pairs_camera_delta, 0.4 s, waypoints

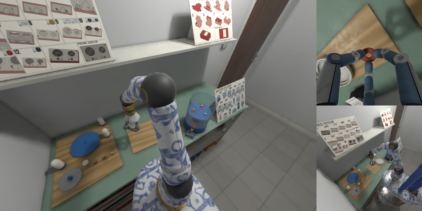R -159 157 725, 3 77 64, -73 -42 54, 21, tips 0 -18 145, 17 8 146, -16 8 145. Base. Camera 1622, 0 -73 -69

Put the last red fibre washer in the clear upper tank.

position x=+125 y=-85 z=+2 rotation rx=-3.4 ry=-7.4 rz=-8.5 grip=-15 thumb thumb_x=+0 thumb_y=+2 thumb_z=-1 index index_x=-6 index_y=-2 index_z=-2 middle middle_x=+6 middle_y=-3 middle_z=-2 | base forward=+0 left=+0 turn_left=+0.0
